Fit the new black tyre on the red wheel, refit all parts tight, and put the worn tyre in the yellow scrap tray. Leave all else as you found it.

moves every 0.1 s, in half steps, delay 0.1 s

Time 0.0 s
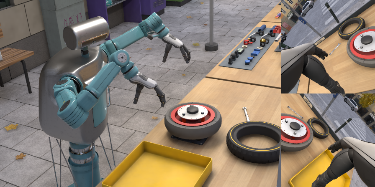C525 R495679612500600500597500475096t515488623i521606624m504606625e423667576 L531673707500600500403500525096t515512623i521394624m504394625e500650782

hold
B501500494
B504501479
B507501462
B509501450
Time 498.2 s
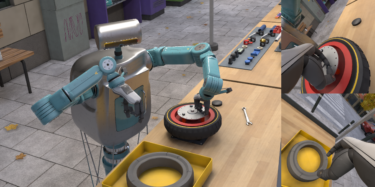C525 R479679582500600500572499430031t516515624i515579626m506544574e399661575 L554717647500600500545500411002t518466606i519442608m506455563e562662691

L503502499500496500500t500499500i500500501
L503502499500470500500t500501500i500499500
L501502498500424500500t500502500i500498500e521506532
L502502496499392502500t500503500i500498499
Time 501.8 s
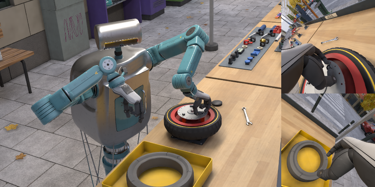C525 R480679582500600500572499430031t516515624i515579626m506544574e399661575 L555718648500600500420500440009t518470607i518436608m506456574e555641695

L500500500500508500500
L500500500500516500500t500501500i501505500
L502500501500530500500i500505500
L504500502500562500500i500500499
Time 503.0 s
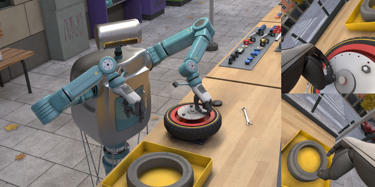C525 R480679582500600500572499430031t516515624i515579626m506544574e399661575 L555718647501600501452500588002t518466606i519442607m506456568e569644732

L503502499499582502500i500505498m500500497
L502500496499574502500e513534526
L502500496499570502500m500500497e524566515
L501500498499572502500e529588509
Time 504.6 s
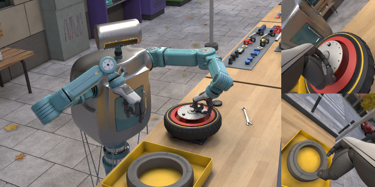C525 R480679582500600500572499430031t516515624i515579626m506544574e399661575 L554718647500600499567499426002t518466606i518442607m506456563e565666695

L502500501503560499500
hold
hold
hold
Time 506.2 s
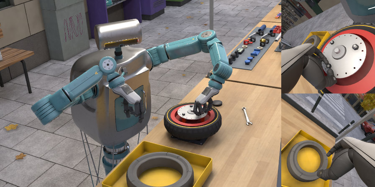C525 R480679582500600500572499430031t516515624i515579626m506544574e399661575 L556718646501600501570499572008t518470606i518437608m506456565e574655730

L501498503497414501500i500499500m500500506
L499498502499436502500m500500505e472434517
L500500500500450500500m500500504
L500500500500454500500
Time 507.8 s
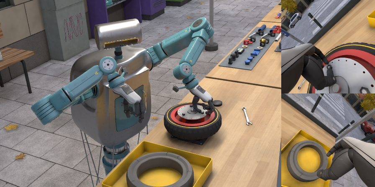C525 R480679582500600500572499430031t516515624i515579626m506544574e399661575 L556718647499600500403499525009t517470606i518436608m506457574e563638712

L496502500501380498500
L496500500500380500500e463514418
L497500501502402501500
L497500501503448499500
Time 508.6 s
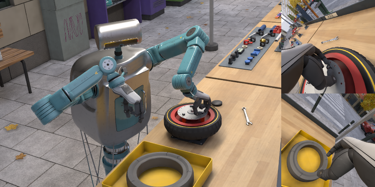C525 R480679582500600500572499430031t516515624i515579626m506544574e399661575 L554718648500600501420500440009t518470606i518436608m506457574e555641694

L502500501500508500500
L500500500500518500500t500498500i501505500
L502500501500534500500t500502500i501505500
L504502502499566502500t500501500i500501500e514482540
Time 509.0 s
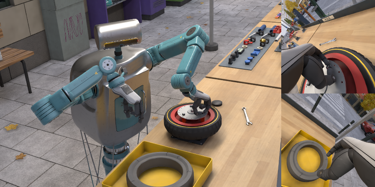C525 R479679582500600500572499430031t516515624i515579626m506544574e399661575 L555718647500600501412501452005t518468607i518441608m506457574e556641696

L504502500499598502500t500498499i500502499m500500499
L503500499500614500500t500495498i500502498m500500497
L503500499498616499500t500496498e539500595
L503500499499616502500t500495498i501504498m500500497
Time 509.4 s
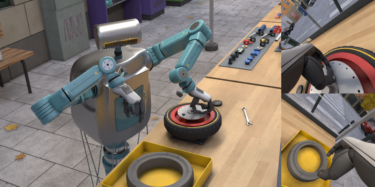C525 R480679582500600500572500431031t516515624i515579626m506544574e399661575 L555718647500600500404500527003t518467606i519443607m507457572e563638712

L503498499499616502500m500500497e538524610
L503498499499610502500m500500497
L503500499499604502500m500500497e522532585
L503500499499594502500m500500497
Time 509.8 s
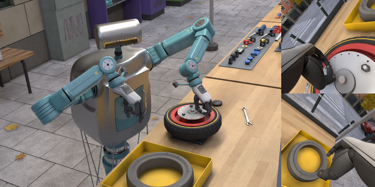C525 R480679582500600500572499430031t516515624i515579626m506544574e399661575 L555718647500600501454499589002t518466606i519442607m507456568e569644732

L503500499497580501500t500497499m500500497
L502500496497572501500
L502500496499570502500m500500497e519552515
L501500498499572502500e526578507
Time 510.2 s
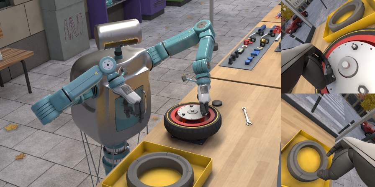C525 R479679582500600500572499430031t516515624i515579626m506544574e399661575 L555718646500600500508500600002t518466606i519442607m507456565e572651739

L503500499499574502500
L501500498500580500500m500499499
L499500497500592500500
L500500500500604500500
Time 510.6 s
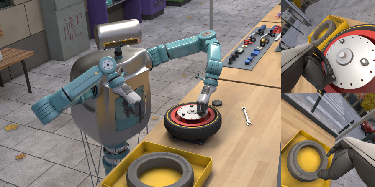C525 R479679582500600500572499430031t516515624i515579626m506544574e399661575 L555718646501600500563500578002t518466606i519442607m507456563e576664734

L498500499502612501500e497530409
L498500499502616501500
L497500501500618500500e478508387
L497500501500618500500
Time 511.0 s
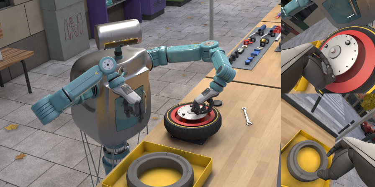C525 R480679582500600500572499430031t516515624i515579626m506544574e399661575 L554718646500600499600500494002t518466606i519442608m507456563e573669713

L499500502501618498500e462498399
L499502502501616498500t500498499
L499500502501616498500e456466427
L499500502502606501500e458452445
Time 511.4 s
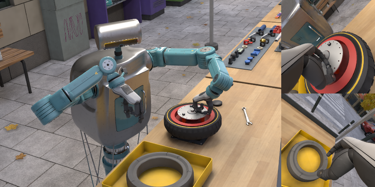C525 R480679582500600500572499430031t516515624i515579626m506544574e399661575 L554718646500600499569500427002t518466606i519442607m507456563e565666695

L501500503502564501500
L502500501500524500500i501505498
hold
hold
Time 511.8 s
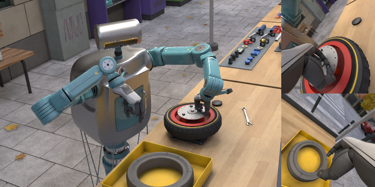C525 R480679582500600500572499431031t516515624i515579626m506544574e399661575 L554718647500600500545500411002t518466606i519442608m507456563e562663691

L500500500500496500500t500498499i500503498e498492499
L500500500500486500500t500499500i500501500
L501500498500446500500t500501500i500499500
L504500497500404500500t500502500i500498500e529506543
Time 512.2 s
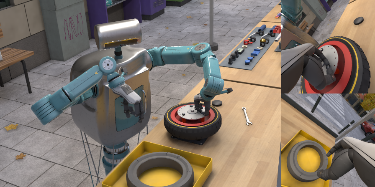C525 R479679582500600500572499430031t516515624i515579626m506544574e399661575 L554718647500600500559500419003t518467607i519442608m507456563e563662693

L504502497500384500500t500502500i500498500
L502500496500382500500t500503500i500498500e539496586
L502500496500380500500i500497500
L503502499500380500500e531484609
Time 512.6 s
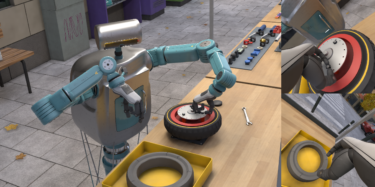C525 R480679582500600500572499430031t516515624i515579626m506544574e399661575 L555718646501600501600499493008t518470606i519438608m507456563e571662709

L504500502497380501500
Re500502500 L504500502497380501500i499498500m500500501e510468606
L502500501497386501500
L502500501500394500500e485442565
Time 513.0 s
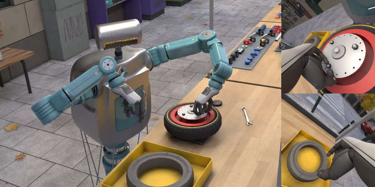C525 R480679582500600500572499430031t516515624i515579626m506544574e399661575 L556718646501600500570499572009t518470606i518437607m507456563e574655731

L500500500499414502500
L499498502497436501500e473436515
L499500502500450500500m500501505
L500500500500454500500m500500506
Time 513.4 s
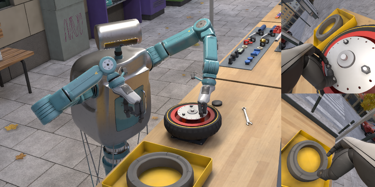C525 R480679582500600500572500430031t516515624i515579626m506544574e399661575 L556718647500600500525500597009t518470606i518436607m507456565e568642735

L500500500500454500500m500501507e460434478
L501500503500454500500e470456484
L501500503502454501500m500500503e484478491
L500500500500452500500m500500502e498498495
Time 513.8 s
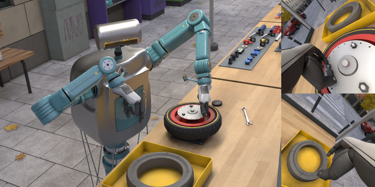C525 R480679582500600500572499430031t516515624i515579626m506544574e399661575 L556718647500600501492499600009t518470606i518436607m507457572e562632732

L500500500500452500500e512516500
L501500498498452499500i500500501e521528500
L500500500500438500500e525538488
L502500501500410500500e524544461
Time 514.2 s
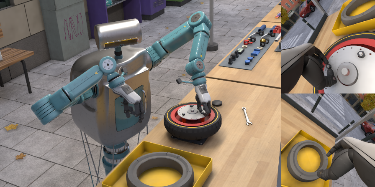C525 R480679583500600500572499430031t516515624i515579626m506544574e399661575 L556718647500600501454500589009t518470606i518436608m507457573e566637731

L501502503500388500500
L499500502500380500500
L496500503500378500500
L495502502500378500500e457496392
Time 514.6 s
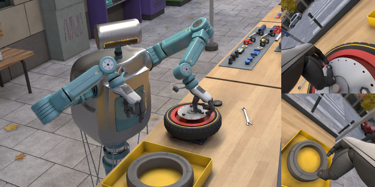C525 R480679582500600500572499430031t516515624i515579626m506544574e399661575 L556718648499600500403499525008t517470606i518436608m507457573e563639713

L496504500501378498500
L496502500503380499500
L497500501503402499500
L497500501501448498500e484506471
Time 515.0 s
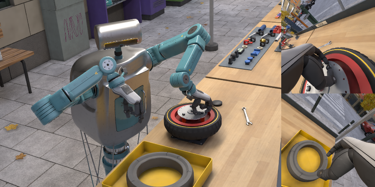C525 R480679582500600500572499430031t516515624i515579626m506544574e399661575 L555718648500600500416500445009t517470606i518436608m507457573e556642695

L499500502500486500500i500499500
hold
Lm500500501
L501502498500502500500t500495500i500505500
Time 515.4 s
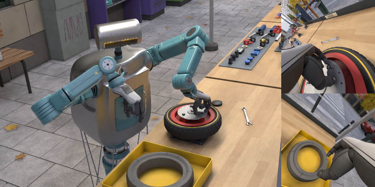C525 R480679582500600500572499430031t516515624i515579626m506544574e399661575 L555718648500600500420500440009t517470606i518435608m507457573e555641695

L501500498500506500500
L500500500500512500500t500499500i500505500
L502500501500522500500t500502500i501505500
L504502502500546500500i500503500
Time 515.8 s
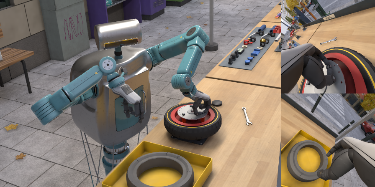C525 R480679582500600500572499430031t516515624i515579626m506544574e399661575 L555718648500600500415500447005t517469607i518441608m507457574e556641696

L504502500500580500500t500498499i500501499
L503502499500606500500t500495497i500502498m500500497e527484567
L503500499499614502500t501495498
L503500499499616502500t501496499i501504499m500500497e541504603
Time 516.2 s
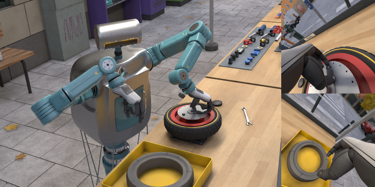C525 R479679582500600500572499430031t516515624i515579626m506544574e399661575 L555718647500600501401500514002t518467606i519443607m507457571e562639709

L503500499499616502500t500497499m500500497
L503500499500614500500t499496499m500500497e535526606
L501500498500608500500t499496498m500500497
L501502498499600502500i500504498m500500497e517524578
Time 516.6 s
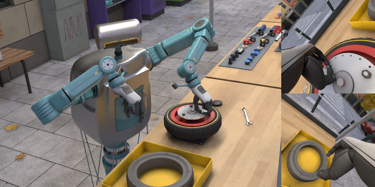C525 R480679582501600500572499431031t516515624i515579626m506544574e399661575 L555718647501600501444499583002t518466606i519443608m507457568e569643730

L503502499499588502500m500500497
L503502499499578502500
L501500498499572502500m500499497e516544520
L501500498499570502500e525572516
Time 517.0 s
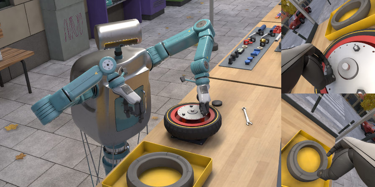C525 R479679582500600500572499430031t516515624i515579626m506544574e399661575 L555718647501600501501499600002t518466606i518442608m507456565e572649738

L501502498499572502500
L501502498500576500500
L501502498500586500500
L501502498500598500500
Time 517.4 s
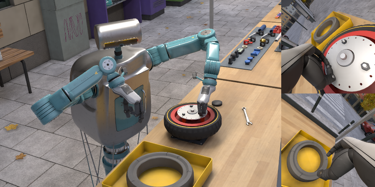C525 R479679582500600500572499430031t516515624i515579626m506544574e399661575 L555718646500600500554500584002t518466606i518442608m507456563e575662735

L500502500500608500500
L498502499502614501500e493524405
L497502501502616501500
L497502501501618498500
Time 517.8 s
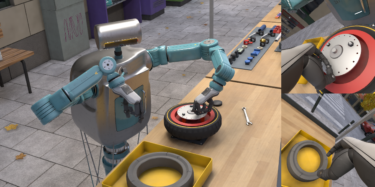C525 R479679582500600500572499430031t516515624i515579626m506544574e399661575 L555718646500600500598500518002t518466606i518442608m507456563e574668717

L499502502501618498500e465500394
L499502502501618498500
L499502502501616498500e458486419
L500502504500616500500e458462436
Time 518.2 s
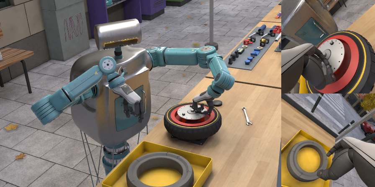C525 R479679582500600500572499430031t516515624i515579626m506544574e399661575 L554718646499600500578500437002t518466606i518442608m507456563e566668697

L501502503501592498500e464454457
L502502501501546498500
Lt500498499i501505497m500499499
L502502501498502499500
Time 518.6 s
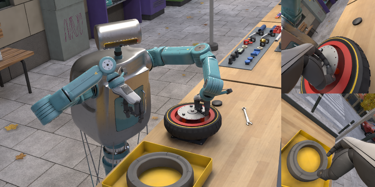C525 R479679582500600500572499430031t516515624i515579626m506544574e399661575 L554718647499600501545501411002t518466606i518442608m507455563e562662691

L502502501498500499500
hold
Lt500499500i501503499
L502500501498496499500t500499500i500501500
L503502499498468499500t500501500i500499500
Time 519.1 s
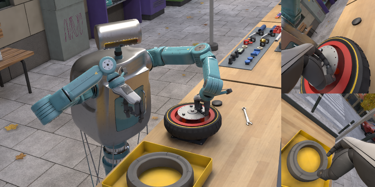C525 R479679582500600500572499430031t516515624i515579626m506544574e399661575 L554718647500600501545501411003t518466606i519442608m507455562e562662691

L503502499498422499500t500502500i500498500e523504533
L504502497499392502500t500503500i499497500
L502502496499380502500t500503500i499497500e540500572
L500502496500378500500i499496500
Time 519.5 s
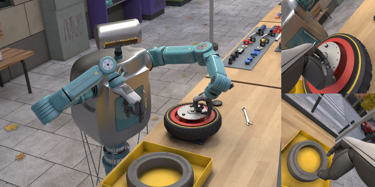C525 R480679583500600500572499431031t516515624i515579626m506544574e399661575 L555718647500600500586500450006t518469606i518440607m507455562e568663701

L502502496500378500500e535486606
L504502497497378501500
L504502500497378501500e517472610
L504502502499380502500
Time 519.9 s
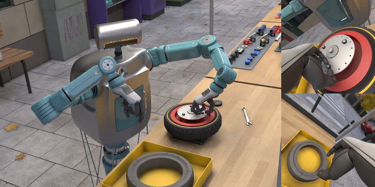C525 R480679582500600500572499431031t516515624i515579626m506544574e399661575 L555718646501600500593499536009t518470606i518438607m507455562e574659723

L502500501499388502500e491450582
L502500501497400501500i499498501
L500500500497424501500
L499500502499446502500e473438503
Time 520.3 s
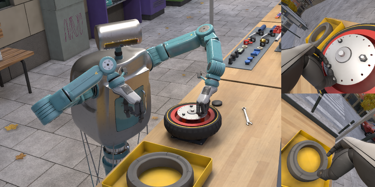C525 R480679582500600500572499430031t516515624i515579626m506544574e399661575 L556718646500600500542500591009t518470606i518437607m507455562e571647735

L500502500500454500500
L502502501501454498500i500500501e458426477
L501502503502454501500e465446481
L501502503502454501500e479468488
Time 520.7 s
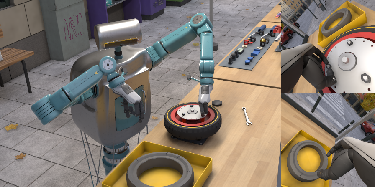C525 R479679582500600500572500430031t516515624i515579626m506544574e399661575 L556718647501600500508500600010t518470606i518436607m507455562e563633732

L499502502500452500500e492488493
L500502500500452500500e506510497
L503502499500450500500e518526501
L503502499500448500500i499500501e523534496
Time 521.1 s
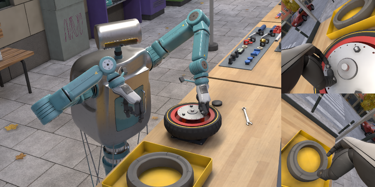C525 R479679582500600500572499430031t516515624i515579626m506544574e399661575 L555718647500600500474500597009t518470606i518437607m507455562e564634732

L502502501500424500500e528550474
L502502501500396500500e518540439
L502502501500380500500
L499502502503378499500
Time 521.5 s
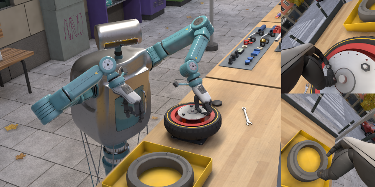C525 R480679583500600500572499430031t516515624i515579626m506544574e399661575 L556718647499600499423500564009t518470606i518438607m507455562e566640721

L496502503503378499500e458492385
L493502501503378499500
L493502501501378498500t502500499e462512408
L495502502502384501500
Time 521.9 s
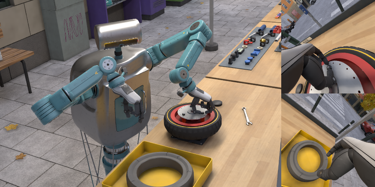C525 R479679582500600500572499430031t516515624i515579626m506544574e399661575 L555718647500600500402500481009t517470606i518438608m507455562e558640700

L496502503502424501500i499499500
L497502501502470501500
hold
hold
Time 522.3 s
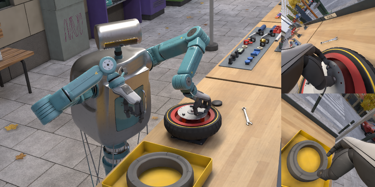C525 R480679582500600500572499430031t516515624i515579626m506544574e399661575 L555718648500600500420500440009t518470606i518438607m507455562e556642695

L500502500500504500500t500498501i500501501m499502512
L500502500500508500500t499496501i500504501
L500502500500518500500t500496501
L500502500500534500500t500501500i501505500m500499503
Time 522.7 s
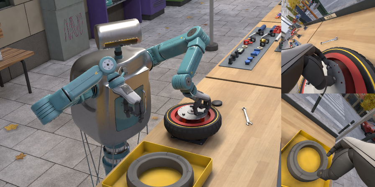C525 R480679582500600500572499430031t516515624i515579626m506544574e399661575 L555718648500600500418500443005t518469607i518439608m506457573e556642695

L503502499499566502500i501505500e514484537
L504502500499598502500i501503500
L504502500500614500500t500498499i500501499
L503502499500618500500t500495498i500502498m500500497e539502595
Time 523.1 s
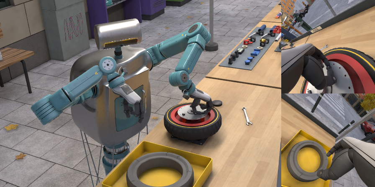C525 R480679583500600500572499431031t516515624i515579626m506544574e399661575 L555718648500600500400500505005t518470606i519443608m506456574e561639707

L501502498502618501500
L501502498500616500500t500496499i501503499m500500497e538522610
L501502498499612502500m500500497
L501502498499606502500i500503499m500500497e519526586
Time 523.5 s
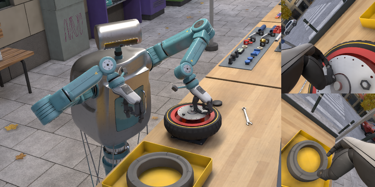C525 R480679582501600500572499430031t516515624i515579626m506544574e399661575 L556718647500600500430500572002t518467606i519443607m506456571e569643729

L501502498499594502500m500500497
L500502500500580500500
L501502498500572500500m500500497e511528522
L499502497499572502500e521558516
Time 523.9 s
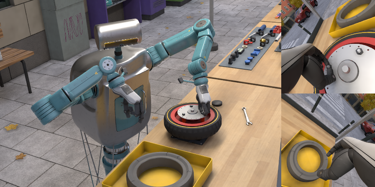C525 R480679582500600500572499430031t516515624i515579626m506544574e399661575 L556718647501600500489500599002t518466606i518442607m506456567e571648738

L499502497499574502500m500500497e526578507
L501502498500574500500
L500502500502580501500m500499498
L498502499502592501500
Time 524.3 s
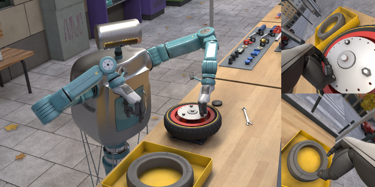C525 R480679582500600500572499430031t516515624i515579626m506544574e399661575 L556718646501600500541500591002t518466606i518442607m506456564e575661737

L498502499502604501500
L497502501500612500500t499498499i501505498e497528409
L497502501500616500500m500500499
L496502503500618500500
